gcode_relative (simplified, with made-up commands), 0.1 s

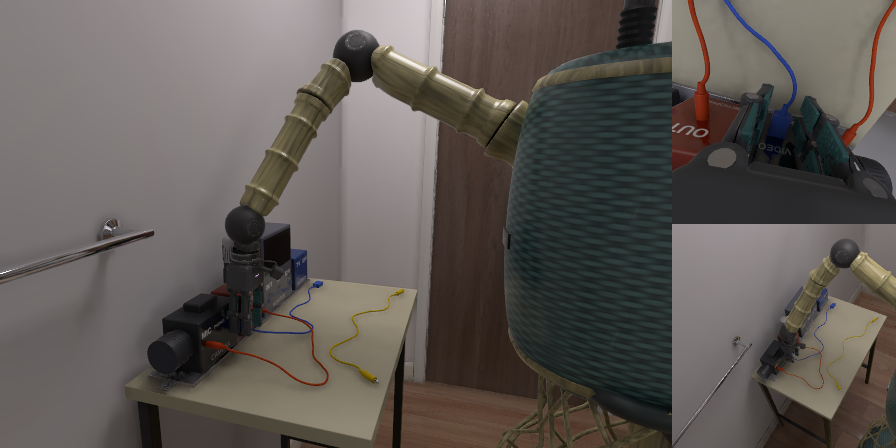R 735 -62 78, 3 0 -100, 4 100 0, 38. Base. Camera 310 733 495, 25 -95 -20, -97 -26 0

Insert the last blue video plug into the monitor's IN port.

G91 G1 X-1.6 Y-0.9 Z2.3
